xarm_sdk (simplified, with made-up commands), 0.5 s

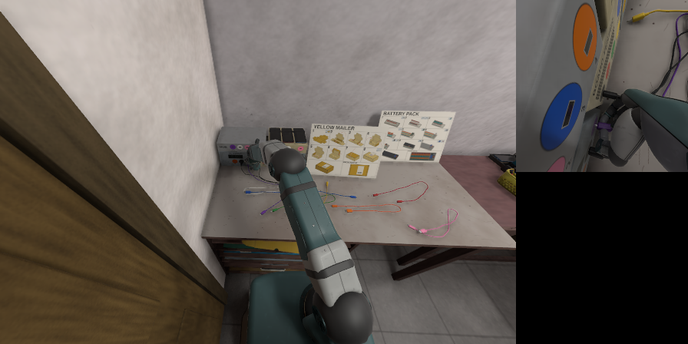R 751 270 29, 55 64 -54, -8 -60 -79, 0, tips 10 36 106, 19 55 108, 7 45 64. Base. Camera 17 178 756, 68 3 -73, 4 -100 0
arm.set_servo_cartesian([751.3, 270.4, 29.2, -124.3, -16.4, -30.0])
arm.set_gripper_position(0)
arm.move_thumb(10.5, 35.9, 105.5)
arm.move_index(18.6, 55.2, 108.4)
arm.move_middle(6.8, 44.7, 64.1)
base.move(0.0, 0.0, 0.0)

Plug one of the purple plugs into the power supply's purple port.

arm.set_servo_cartesian([722.0, 271.4, 31.8, -124.3, -17.0, -28.3])
arm.set_gripper_position(69)
arm.move_thumb(19.3, 30.7, 106.7)
arm.move_index(17.6, 64.2, 107.4)
arm.move_middle(5.7, 43.8, 74.9)
base.move(0.5, 0.0, -0.1)
